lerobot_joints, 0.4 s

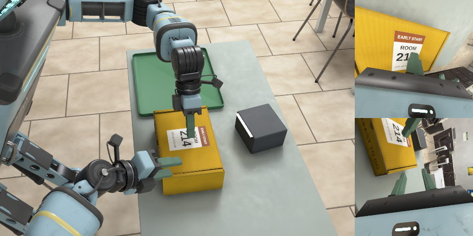R joints 101 62 -92 135 18 -40 -13, 501 -133 155, 70 55 -45, 48 10 87, 40. L joints 106 27 -82 95 85 -69 79, 539 20 111, 9 -41 -91, 21 -88 43, 0. Torso joints 394. Base. Camera 565 -680 916, -6 68 -73, 100 9 0
{"right_j1.pos": 101.2, "right_j2.pos": 61.9, "right_j3.pos": -91.8, "right_j4.pos": 134.6, "right_j5.pos": 18.4, "right_j6.pos": -40.0, "right_j7.pos": -12.7, "right_grip.pos": 37, "left_j1.pos": 106.0, "left_j2.pos": 27.0, "left_j3.pos": -81.7, "left_j4.pos": 94.7, "left_j5.pos": 84.5, "left_j6.pos": -69.0, "left_j7.pos": 79.4, "left_grip.pos": 0, "t1.pos": 393.7, "forward.pos": 0.0, "left.pos": 0.0, "turn_left.pos": 0.0}

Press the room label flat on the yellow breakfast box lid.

{"right_j1.pos": 103.0, "right_j2.pos": 64.2, "right_j3.pos": -92.1, "right_j4.pos": 133.4, "right_j5.pos": 21.9, "right_j6.pos": -36.7, "right_j7.pos": -15.3, "right_grip.pos": 37, "left_j1.pos": 104.4, "left_j2.pos": 27.2, "left_j3.pos": -82.3, "left_j4.pos": 96.1, "left_j5.pos": 82.7, "left_j6.pos": -67.9, "left_j7.pos": 80.6, "left_grip.pos": 0, "t1.pos": 393.6, "forward.pos": -0.1, "left.pos": 0.0, "turn_left.pos": 0.0}
